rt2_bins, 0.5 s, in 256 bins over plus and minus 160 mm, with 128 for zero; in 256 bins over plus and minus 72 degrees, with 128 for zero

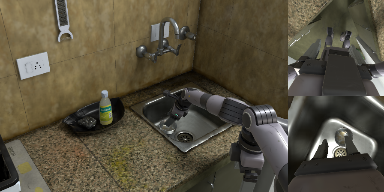R 550 -499 833, 40 -26 -88, -16 -96 21, 54. L 326 86 1104, 0 0 -100, 0 -100 0, 94. Camera 519 683 1745, 11 -83 -55, -99 -14 2

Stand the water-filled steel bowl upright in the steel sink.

0 129 144 196 128 128 128 1 128 128 128 128 128 128 0
